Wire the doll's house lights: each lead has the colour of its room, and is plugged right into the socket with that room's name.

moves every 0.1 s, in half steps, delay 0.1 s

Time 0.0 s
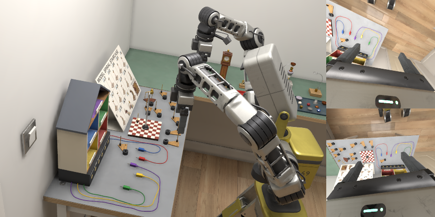C533 R554671590500600500502500400110e608647626 L534684514500600500502500400110e580647462

hold
B502500495
B507500484
B513500468
L497502503 B519499453
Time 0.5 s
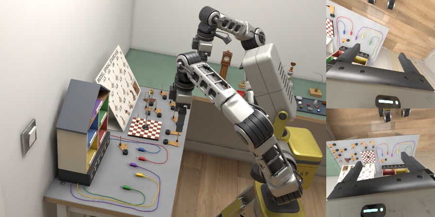C533 R554671593500600500499500400110e609647627 L532684517500600500499500400110e577647463

R500500503 B524499442
B527498434
B528498430
L500500503 B528498431
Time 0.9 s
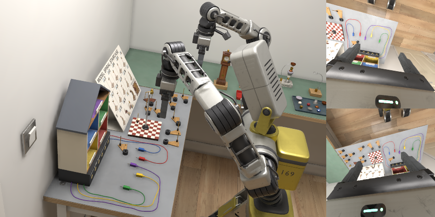C533 R556671607500600500481500402110e616647630 L520684537500600500481500402110e557647474

B526499437
B523499445
B517499457
L501498499 B511499472
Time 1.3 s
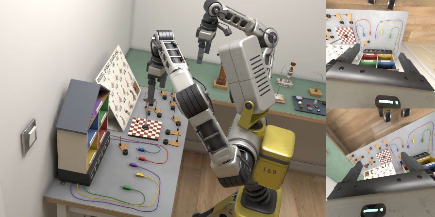C533 R560671619500600500465500406110e625647632 L513684557500600500465500406110e537647491

R501500499 L502498496 B505500488
R500500497
hold
hold
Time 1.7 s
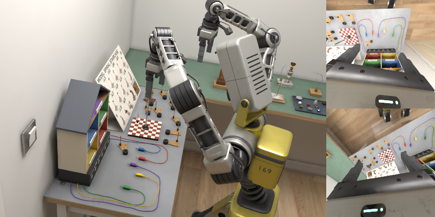C533 R562671623500600500460500408110e627647633 L512684562500600500460500408110e532647495

hold
hold
hold
L499514501500498503500
L496530504501498504500
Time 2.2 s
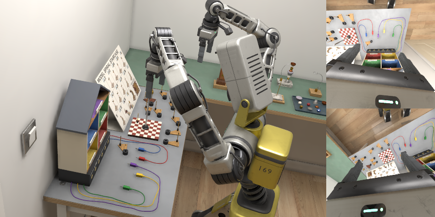C533 R562671623500600500460500408110e627647633 L512684562500600500460500408110e532647495

L491556505504496510500
L487580506505494514500e492504480
L487596506505492517500e495504486
L485602508505490517500e493506493
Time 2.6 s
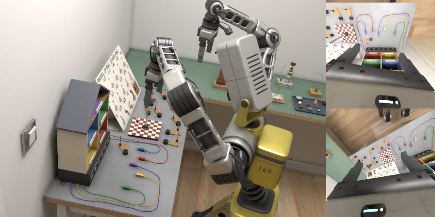C533 R562671623500600500460500408110e627647633 L510695563493600502463499407110e530648492

L484606509505490517500e491506502
L484606509506492519500e492506512
L487604509506492519500e493506522
L487604509505492517500e496506534
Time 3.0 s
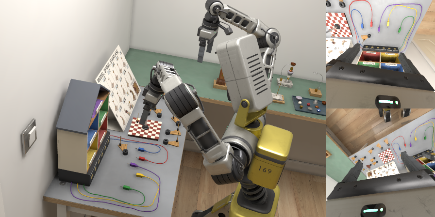C533 R562671623500600500460500408110e627647633 L507718565479598505470498405110e529649493

L484604509505492517500e488516541
L483604508505492520500e471534540
L485604508505490520500e457552539
L487602509506490519500e452564539
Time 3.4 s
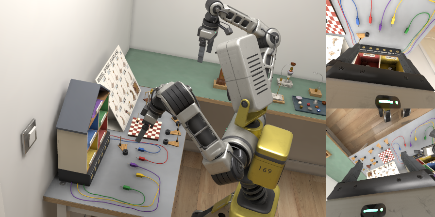C533 R562671623500600500460500408110e627647633 L504741567466594507476498403110e526653501

L485596508505492517500e447574534
L487586506506492516500e456572532
L490564507505494512500e469560523
L494540505502498509500e478546512
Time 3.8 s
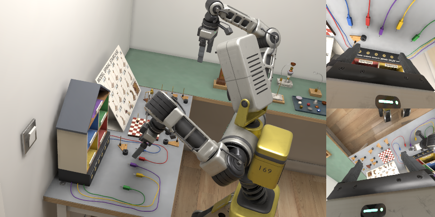C533 R562671623500600500460500408110e627647633 L501760569455589507482499402110e515669509

L496516501e489524502
Le496508498
L500498500
hold
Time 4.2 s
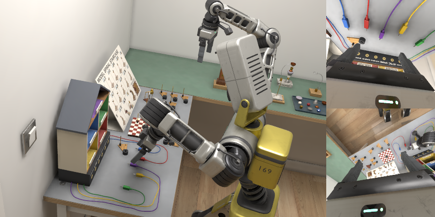C533 R562671623500600500460500408110e627647633 L500768569451587508484500401110e512675511

L500500497500500500493
L499504487
L500506473500500497479
L499512449499502496500e477516445
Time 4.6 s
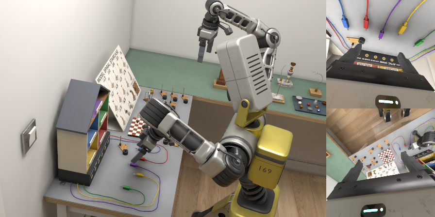C533 R562671623500600500460500408110e627647633 L500768568451587508484500401103e512675510

L496518425499502496475e466534415
L497524408499502493500e464550389
L499524404499504493479e474556380
L499524407499504493500e488556381
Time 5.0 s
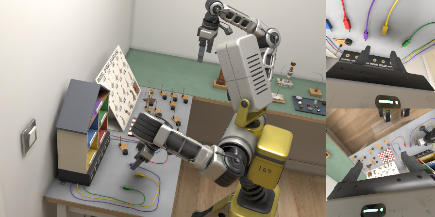C533 R562671623500600500460500408110e627647633 L500771553454589508482500402057e506681493

L498522415499502496493e499554390
L499516439499502496500e507540418
L499508463e508526449
L501504483e504514475
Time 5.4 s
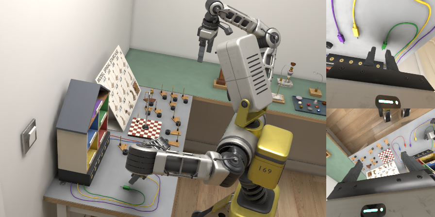C533 R562671623500600500460500408110e627647633 L499776536458590509480500402028e505692470

L500502494
hold
hold
L496508501
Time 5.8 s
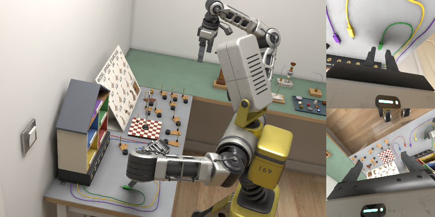C533 R562671623500600500460500408110e627647633 L499776534458591509479500402028e505694467

L490518501
L486530502
L481536503e494530503
L484532504e496534501
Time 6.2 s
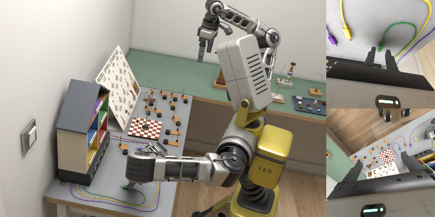C533 R562671623500600500460500408110e627647633 L497781534459591509480500402028e504696468

L489524502e497526497
L494512500500500500500e500518500
hold
hold
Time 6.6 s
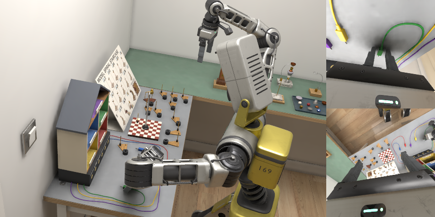C533 R562671623500600500460500408110e627647633 L495785535459591508480500402028e504702467

hold
L500500500500500500472
hold
hold
hold
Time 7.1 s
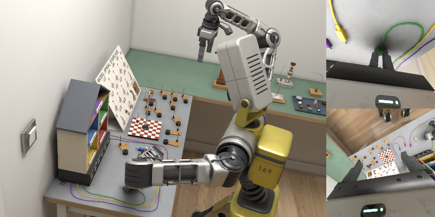C533 R562671623500600500460500408110e627647633 L495785534459591508480500402012e504702467

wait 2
L499488501
L496474504
L489458515
L484450530
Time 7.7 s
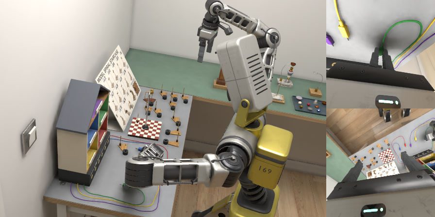C533 R562671623500600500460500408110e627647633 L494782535459591508480500402012e504700467

L478462558500498500500e489476548
L472480582e485486579
L472492594500498500500e486498589
L472498594500498500500e492508592
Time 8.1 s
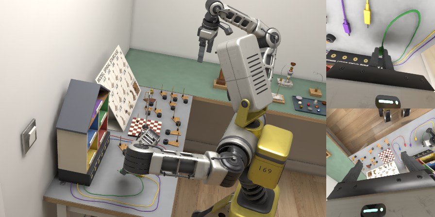C533 R562672623500600500460500408110e627647633 L489775549459591508481500402012e502696477

L472498594500496500500e497510592
L472500596e503514592
L472498596501498501500e507518585
L473500592e513516583
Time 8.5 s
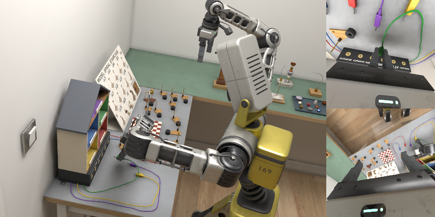C533 R562671623500600500460500408110e627647632 L483775570459591506483499401012e502698497

L471510578501498501500
L469520561
L473524533
L481522512
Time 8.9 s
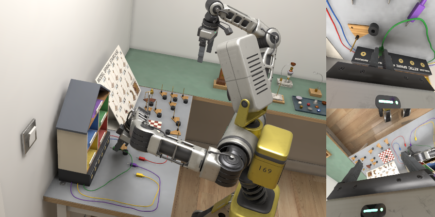C533 R562671623500600500460500408110e627647633 L478777586459591506485499401012e506703513

L490514501
hold
hold
hold
L493500501
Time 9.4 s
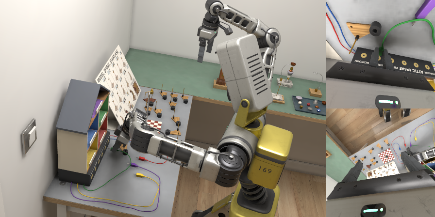C533 R562671623500600500460500408110e627647633 L476780586458591506484500401012e506706515

L486498502
L481500503
L480500502
L480500502500498500500
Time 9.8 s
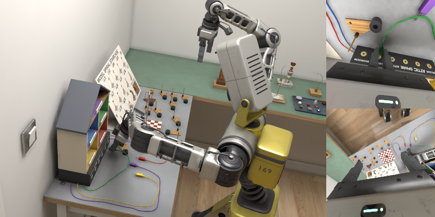C533 R562671623500600500460500408110e627647633 L474779587458591506484500401012e506706516

L480500502
L477500502
L477500502
hold
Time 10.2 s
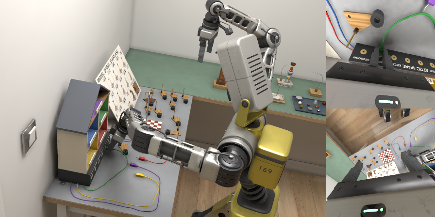C533 R563671623500600500460500408110e627647633 L470779587459591506485500401012e507708517

hold
hold
L484500501
L480500502
hold
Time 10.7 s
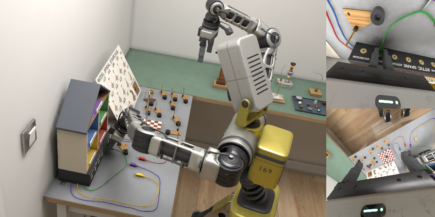C533 R563671623500600500460500408110e627647633 L470779587459591506485499401012e507708517

L480500502503500503500
hold
hold
L492500500
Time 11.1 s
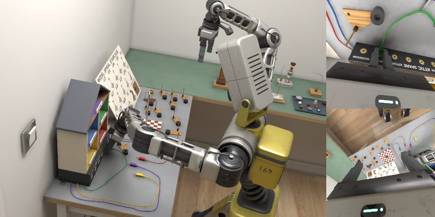C533 R563671623500600500460500408110e627647633 L470779587460591506485499401012e507708517

L499500499
L501500499
L501500499
hold
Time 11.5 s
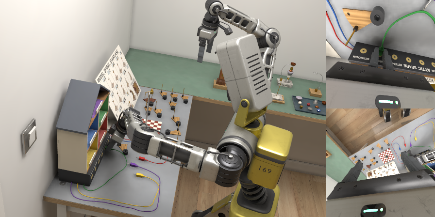C533 R562671623500600500460500408110e627647633 L469779587459591507485500401012e506708516

hold
L501500499500500500517
hold
hold
hold
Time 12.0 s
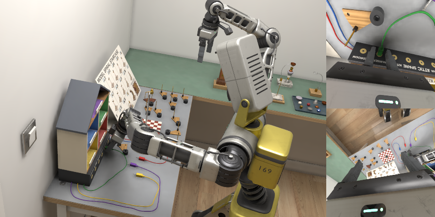C533 R562671623500600500460500408110e627647633 L470780587458591507485500401029e506708516

L503494500
L507482499
L517466501e499472496
L528446504e500460500
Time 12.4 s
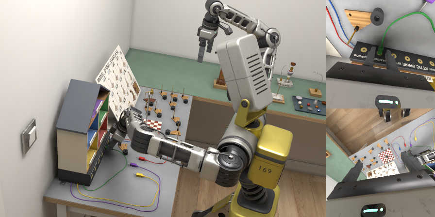C533 R562671623500600500460500408110e627647633 L471777587458591507485500401029e506707515

L540446523e508464515
L546464550
L547494566
L538520563
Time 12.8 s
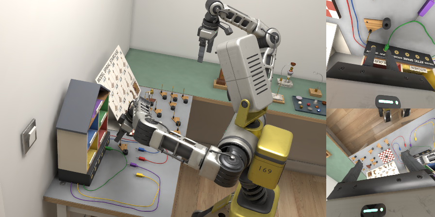C533 R562671623500600500460500408110e627647633 L478768592458591507485500401029e508700519

L525532545
L512532522
L504524507
L501510501500500500500
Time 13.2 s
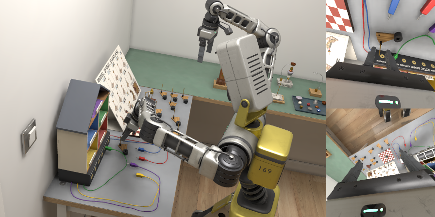C533 R562671623500600500460500408110e627647633 L484774602458591506485500401029e513705529

L500502500
hold
hold
L497506500
L494514500
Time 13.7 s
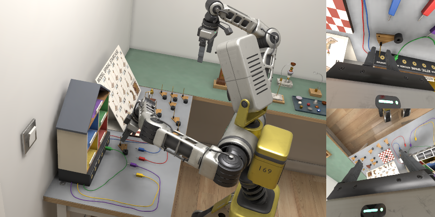C533 R562671623500600500460500408110e627647633 L484775602458591506485500401029e513706529

L490524501
L487530504
L489526502
L490518501
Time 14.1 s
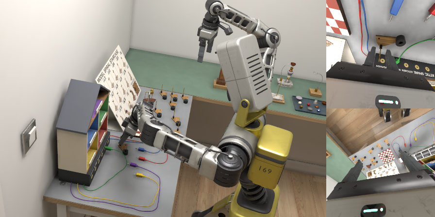C533 R562671623500600500460500408110e627647633 L482780603459591506485500401029e514710530

hold
hold
hold
L500500500501500501471
hold
